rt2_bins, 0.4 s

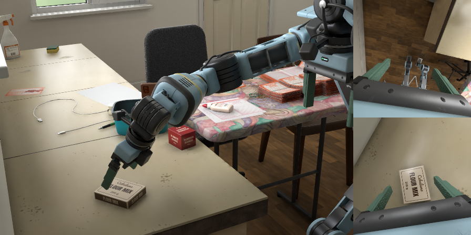R 741 -228 782, 32 -39 -86, -80 -60 -2, 110. L 401 131 1015, 0 0 -100, 0 -100 0, 110. Camera 985 720 1326, -37 -85 -38, -91 41 -4

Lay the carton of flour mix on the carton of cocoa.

0 129 126 112 128 128 124 1 128 128 128 128 128 128 0
